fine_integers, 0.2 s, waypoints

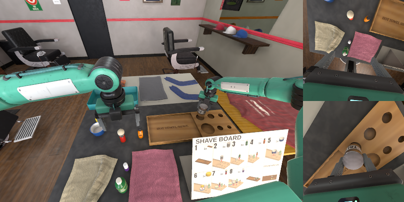R 647 -488 122, 0 1 -100, -64 -77 -1, 55. L 422 43 351, 0 0 -100, 0 -100 0, 110. Base. Head -11 41. Camera 139 -18 702, 74 -14 -66, -19 -98 0
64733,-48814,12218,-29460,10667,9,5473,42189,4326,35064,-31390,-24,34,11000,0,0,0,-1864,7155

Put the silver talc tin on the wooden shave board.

64698,-49699,10860,-29488,10691,-20,4481,42172,4367,35023,-31403,-22,33,11000,-7,4,0,-1863,7156
